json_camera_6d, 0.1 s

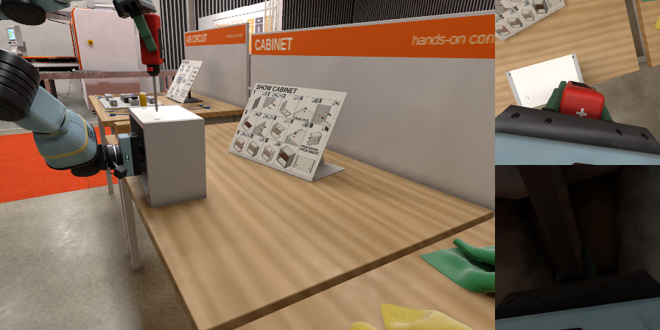R -240 -42 920, 89 -14 44, -2 94 33, 16. L -216 -277 737, 33 89 31, -2 33 -94, 42. Base. Camera 1139, 1 -94 -33
{"right": {"position": [-0.240, -0.042, 0.920], "rotation": [0.464, 0.298, -0.834, -0.018, 0.945, 0.328], "gripper": 0.016}, "left": {"position": [-0.216, -0.277, 0.737], "rotation": [0.942, -0.309, -0.130, -0.021, 0.332, -0.943], "gripper": 0.042}, "base": [0.000, 0.000, 0.000]}

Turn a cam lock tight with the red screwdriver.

{"right": {"position": [-0.241, -0.042, 0.920], "rotation": [0.462, 0.304, -0.833, -0.020, 0.943, 0.333], "gripper": 0.000}, "left": {"position": [-0.218, -0.277, 0.739], "rotation": [0.942, -0.308, -0.130, -0.021, 0.331, -0.943], "gripper": 0.032}, "base": [0.000, 0.000, 0.000]}
